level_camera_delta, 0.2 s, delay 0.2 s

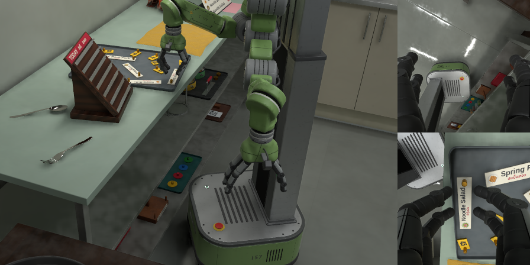R -64 867 1732, 0 100 0, -98 0 17, 29, tips 18 -23 146, 18 22 147, -18 22 147, -18 -22 147. L 182 837 1018, 0 100 0, -99 0 -10, 126, tips 18 74 147, 18 -74 147, -18 -74 147, -18 74 147. Base. Camera 927, 2 56 83, 100 -4 0

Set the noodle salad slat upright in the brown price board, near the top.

R499516500500500501490t500505500i500495500m500495500r500505500 L500500500 B500500500
